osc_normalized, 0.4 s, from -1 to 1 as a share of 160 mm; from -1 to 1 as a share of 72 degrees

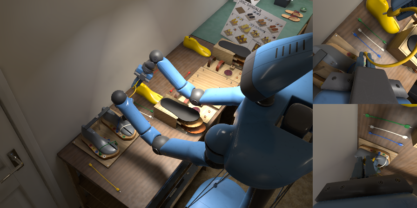R 722 -23 1042, 35 45 -82, -82 -29 -50, 11. L 697 73 962, 19 -46 -87, -86 -51 9, 11. Base. Camera -118 911 2285, 39 -54 -75, -80 -60 0

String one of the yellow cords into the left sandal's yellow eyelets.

[-0.043, 0.304, -0.411, 0.126, 0.295, -0.177, 1.00, 0.113, 0.657, 0.014, -0.054, -0.065, -0.179, 1.00, 0.000, 0.000, 0.000]
